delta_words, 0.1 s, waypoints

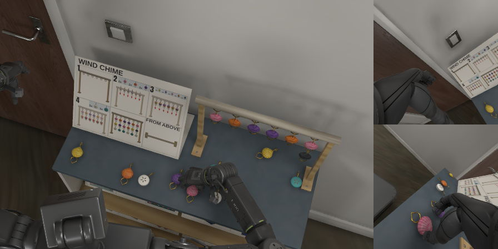R 20 1650 576, 0 100 0, -95 0 30, 43, tips 13 11 105, 20 67 105, 5 67 105, -8 34 55, -18 33 50. L -467 1218 726, 0 100 0, -15 0 -99, 81, tips 13 10 103, 18 -89 104, 3 -90 105, -11 -90 102, -24 -88 86. Base. Camera 2455, 0 90 44, 100 0 0

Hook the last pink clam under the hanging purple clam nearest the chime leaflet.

R right 1 down 10 tipaway 0 open 5t500498500i500504500m500503500r500500500l500500500 L right 0 B500500500
